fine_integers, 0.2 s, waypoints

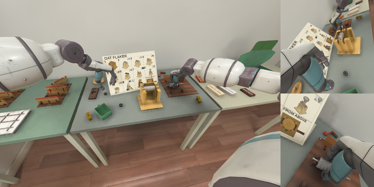R 699 -656 26, 0 -1 -100, 94 -35 0, 28, tips 21 32 153, 30 80 155, 5 81 154. L 741 -130 193, 0 1 -100, -33 95 1, 48, tips 21 -24 153, 30 -92 155, 6 -92 154. Base. Head -30 41. Camera 211 -43 566, 65 -38 -66, -51 -86 0
69915,-65625,2595,25795,17822,-51,2803,2110,3226,15314,2990,8014,15470,546,8125,15406,74098,-12956,19259,-5199,30964,106,4770,2106,-2366,15340,2962,-9164,15497,607,-9188,15440,0,0,0,-5310,7223

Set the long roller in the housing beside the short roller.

69907,-65504,4895,25665,17731,64,1318,2245,4926,14906,2957,6738,15118,575,7592,15206,74063,-12924,19302,-5198,30960,100,4764,2085,-2373,15343,2960,-9192,15471,605,-9110,15395,1,-1,0,-5310,7224
